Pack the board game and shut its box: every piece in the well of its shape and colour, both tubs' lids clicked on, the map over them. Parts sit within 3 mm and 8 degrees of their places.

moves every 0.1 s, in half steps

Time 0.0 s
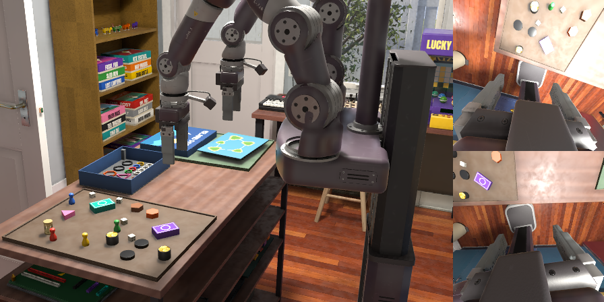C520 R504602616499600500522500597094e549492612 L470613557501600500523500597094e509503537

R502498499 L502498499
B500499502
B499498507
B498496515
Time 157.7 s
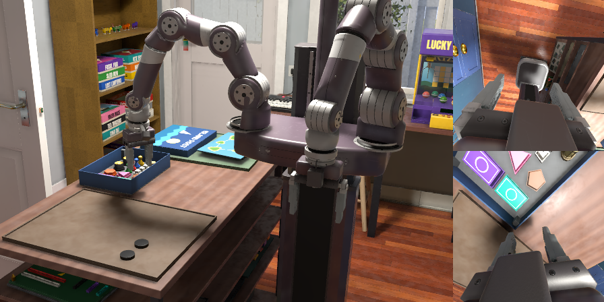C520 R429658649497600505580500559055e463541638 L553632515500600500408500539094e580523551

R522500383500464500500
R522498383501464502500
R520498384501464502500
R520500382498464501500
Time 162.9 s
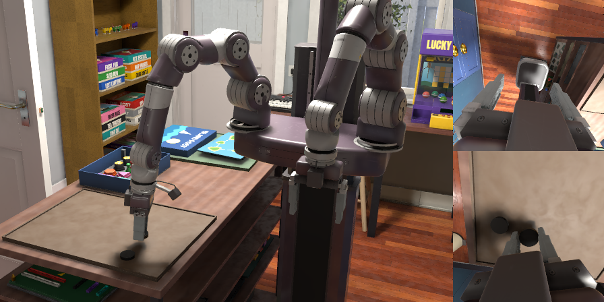C520 R442670562489599500501500600038e472550581 L553632515500600501408500539094e580523551

R485420560500504500500
R476446585502504499500
R470472602502506499500
R468486608
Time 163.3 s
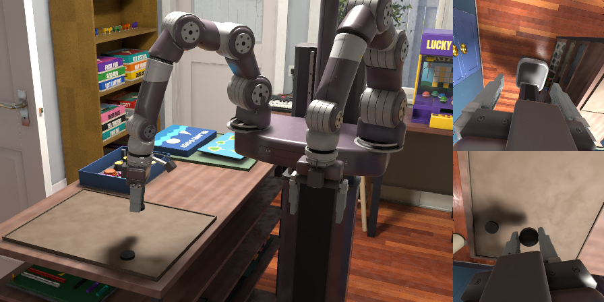C520 R438658578489599500504501600038e471539593 L553632515500600501408500539094e580523551

R468494610500506500500
R469498611502506499500
R469498611503506501500
R467498612503506501500
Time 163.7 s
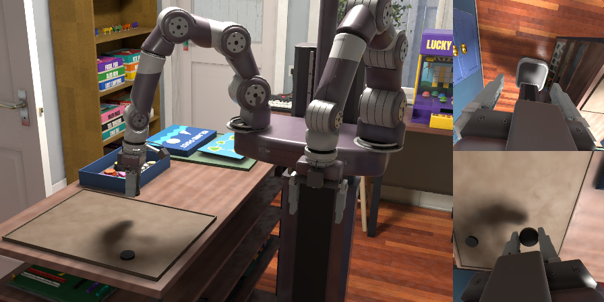C520 R431658600489599500508501600038e466537607 L553632515500600501408500539094e580523551

R469498611
R469500611502506499500
R467498612501506502500
R467498612501506502500
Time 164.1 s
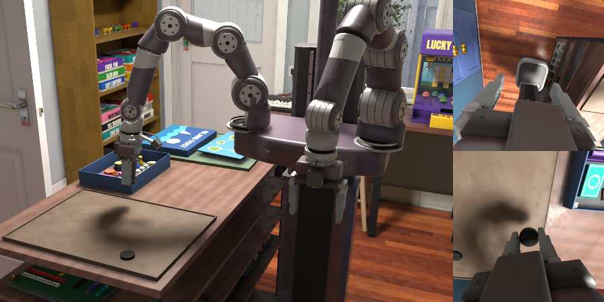C520 R424658623490599501512501599038e462539622 L553632515500600501408500539094e580523551

R467498612503506501500
R470500613503506501500
R469500611503506501500
R469500611
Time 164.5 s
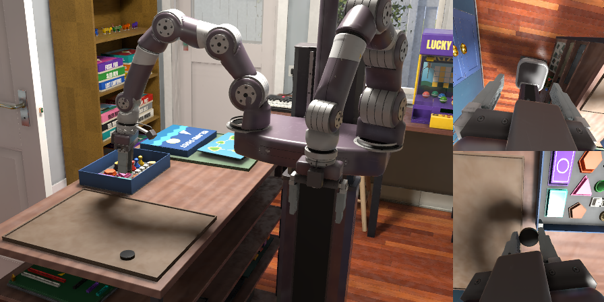C520 R417658645489599501516500599038e459542635 L553632515500600501408500539094e580523551

R467498612502504499500
R469498611500506500500
R469500611501506502500
R467500612503506501500
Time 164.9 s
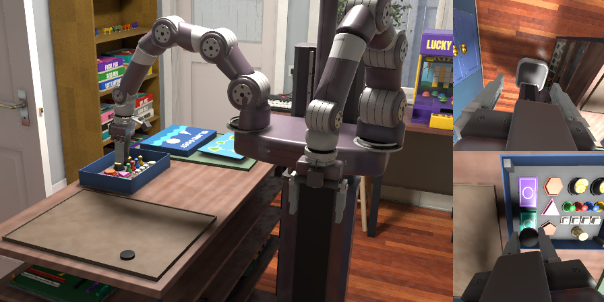C520 R410658668490599501519501598038e458548648 L553632515500600501408500539094e580523551

R467502612503506501500
R469506611503506501500
R468514610503506501500
R470520602503506501500
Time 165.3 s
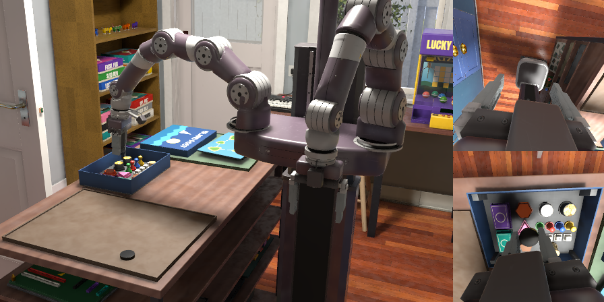C520 R403659691490599502523500597038e456560660 L553632515500600501408500539094e580523551

R478532580
R488538550501502502500
R494526524
hold
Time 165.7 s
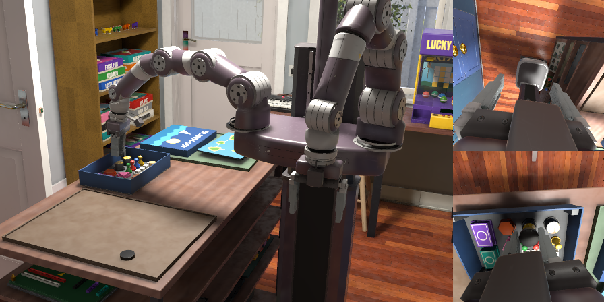C520 R400666702490599502525500597038e454573666 L553632515500600500408500539094e580523551

hold
hold
hold
hold
hold
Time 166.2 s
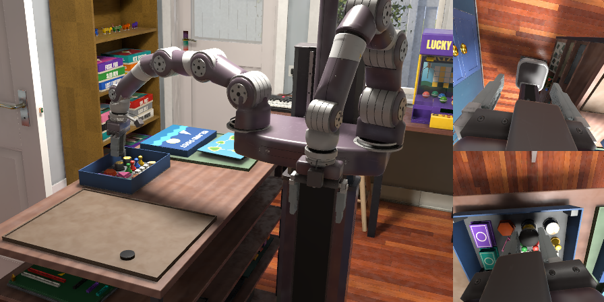C520 R400666703490599503525500597038e454573666 L553632515500600501408500539094e580523551

R501498497
hold
hold
hold
R502510499
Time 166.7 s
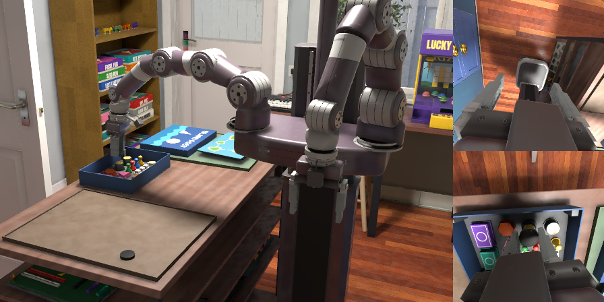C520 R400666702490599503525500597038e454573666 L553632515500600501408500539094e580523551

R502522499
R502528499
R500526500
R502522499
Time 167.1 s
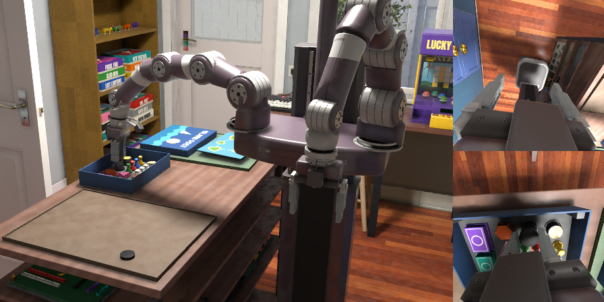C520 R400671702490599503525500597038e454578666 L553632515500600501408500539094e580523551

R502516499
R502512499
R502508499
R502508499
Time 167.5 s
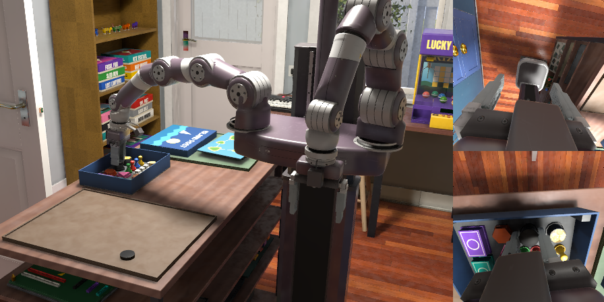C520 R399675702490599503525500597038e453581666 L553632515500600501408500539094e580523551

R502510499
R502512499
R502514499
R502516499
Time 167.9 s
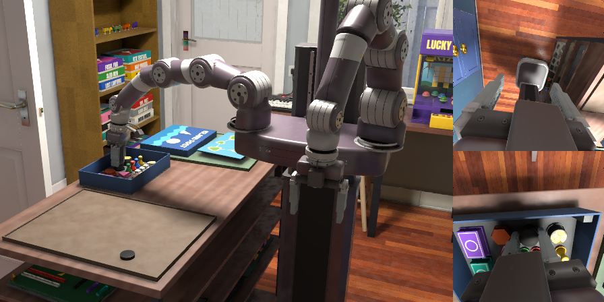C520 R399676702489599503525500597038e453583666 L553632515500600501408500539094e580523551

hold
hold
R504508499
R504502499500500500510
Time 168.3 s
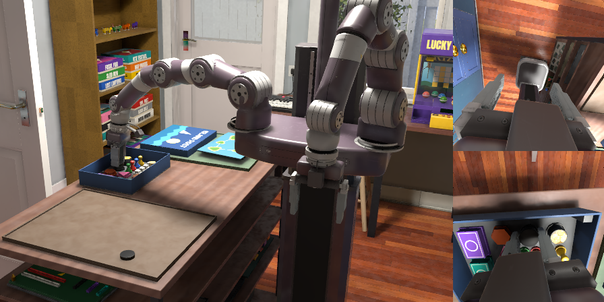C520 R399675702489599503525500597038e453583666 L553632515500600501408500539094e580523551

R504502499500500500509
R502500499
hold
hold
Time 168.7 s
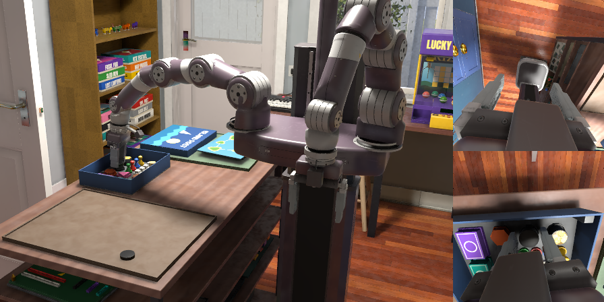C520 R399676702489599503525500597047e453582666 L553632515500600501408500539094e580523551

hold
hold
hold
R502474499
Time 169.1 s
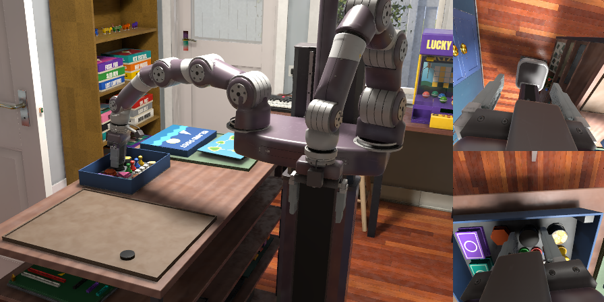C520 R400676702489599503525500597047e453582666 L553632515500600501408500539094e580523551

R503446497
R507424480500498500500
R513418456500496500508
R520436425499494498500
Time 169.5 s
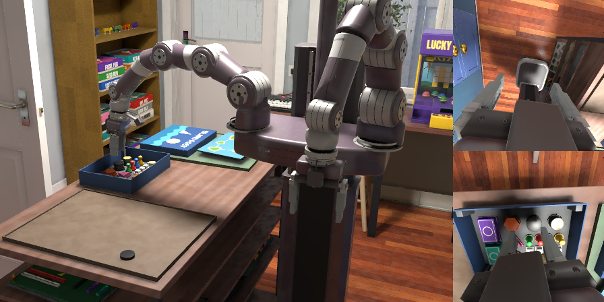C520 R401661697488599504523499597055e455567663 L553632515500600500408500539094e580523551

R523460402499492498500
R527484390499490498500
R528492387499490498500
R528498387497490499500
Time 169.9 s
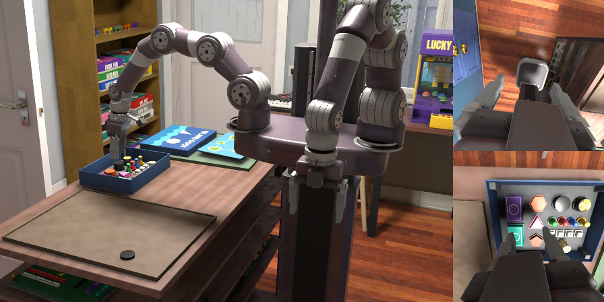C520 R406658674489599503517499599055e456553652 L553632515500600501408500539094e580523551

R528500387497490499500
R529500389498490501500
R529500389500490500500
R529500389499490498500
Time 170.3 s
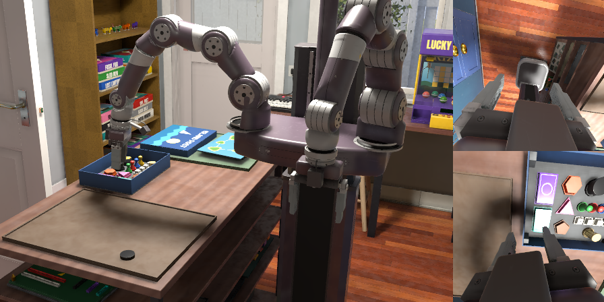C520 R411658652488599502510499600055e457546640 L553632515500600500408500539094e580523551

R528500387497490499500
R528498387497490499500
R529500389497490499500
R529500389499490498500
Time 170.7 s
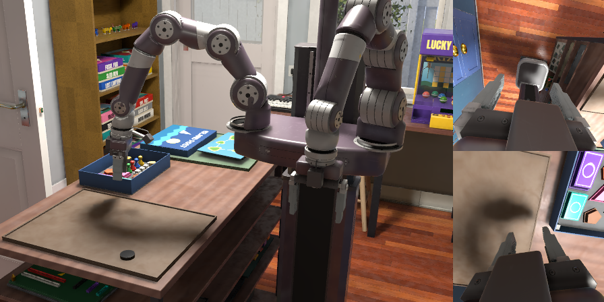C520 R416658629489599501503499600055e459542627 L553632515500600501408500539094e580523551

R529500389500490500500
R528498387498490501500
R526498388498490501500
R529500389497490499500
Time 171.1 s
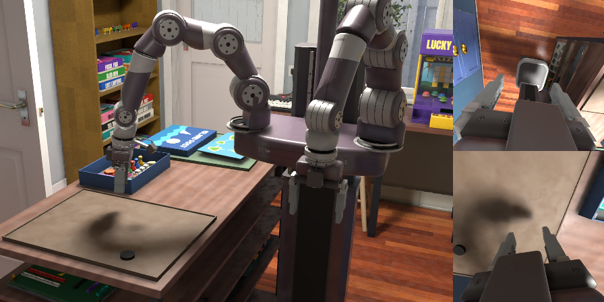C520 R422658606489599501496499600055e461540613 L553632515500600501408500539094e580523551

R527500390497490499500
R527500390497490499500
R526498388498490501500
R528498387498490501500
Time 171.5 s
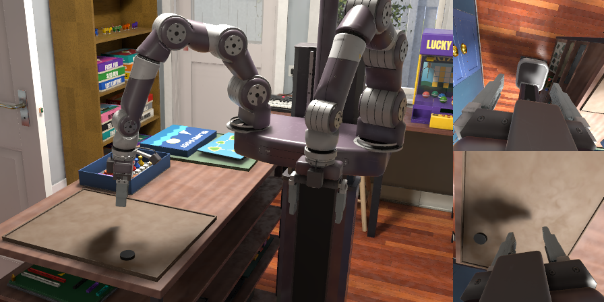C520 R427658583489599500489499599055e464541599 L553632515501600501408500539094e580523551

R528500387498490501500
R529502389497490499500
R529506389497490499500
R528516392497490499500
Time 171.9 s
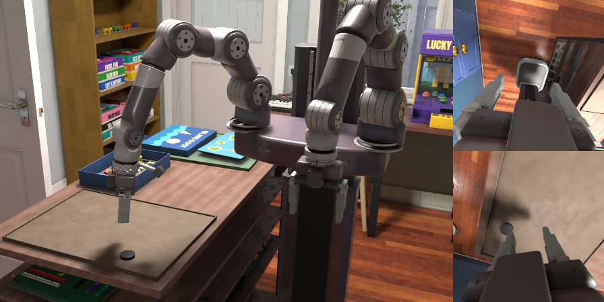C520 R432660560489599499482499598055e469544585 L553632515500600501408500539094e580523551

R524526398498492501500
R519538424498494501500
R514540454498496501500
R507528480
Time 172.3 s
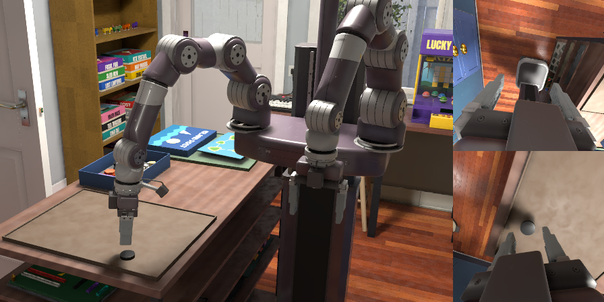C520 R436667546489599498478499598055e470552575 L553632515500600501408500539094e580523551

hold
hold
R503498501
hold
hold
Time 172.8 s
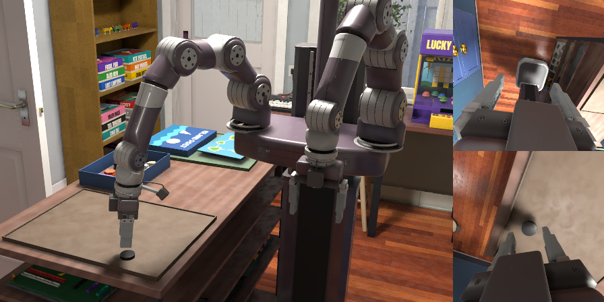C520 R436668546489599497478500598055e470553574 L553632515500600501408500539094e580523551

R503514501
R503530501
R503540501
R501540502
